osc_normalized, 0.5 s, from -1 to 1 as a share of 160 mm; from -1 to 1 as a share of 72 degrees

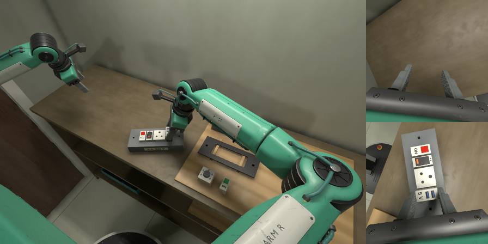R 550 -11 73, -18 37 -91, 87 49 2, 44. L 557 408 146, 33 10 -94, -55 -79 -28, 61. Base. Camera 195 -291 635, 56 34 -76, 48 -88 -4

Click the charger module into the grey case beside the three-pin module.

[0.007, 0.007, -0.052, -0.054, 0.005, -0.001, 0.37, 0.000, 0.000, 0.000, 0.000, 0.000, 0.000, -0.11, 0.000, 0.000, 0.000]
